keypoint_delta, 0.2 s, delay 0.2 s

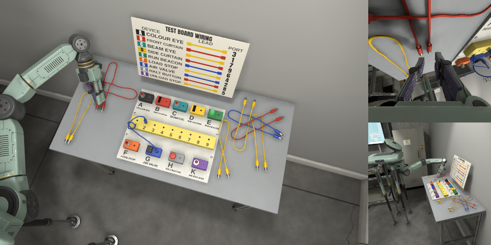R -388 1100 510, 13 76 -64, 93 -31 -19, 24. Base. Camera 2020, -1 94 34, 100 1 0

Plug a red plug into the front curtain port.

R500501494501501503501501503 B500500500
